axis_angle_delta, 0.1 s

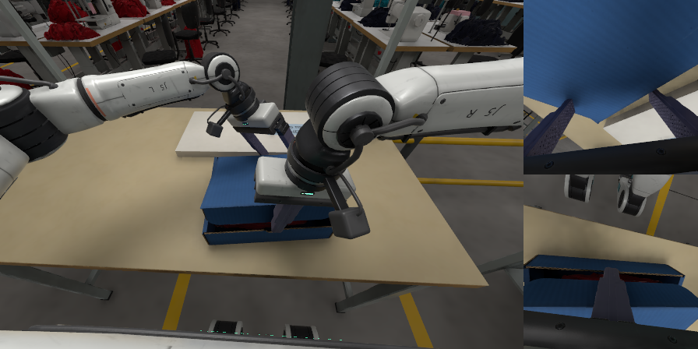R 317 -19 916, 3 18 -98, -9 98 17, 0. L 527 -30 903, 6 -50 -86, 57 72 -38, 119. Base. Head 3 49. Camera 147 4 1257, 66 3 -75, 5 -100 0

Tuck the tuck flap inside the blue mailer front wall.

right position: 0.1 0.0 -0.3; rotation: 0.19 -0.98 -0.05 0.3
left position: -0.1 0.0 -0.5; rotation: 0.84 0.52 0.14 0.5; gripper: 11.9
base: 0.0 0.0 0.0
head: 0.1 0.0
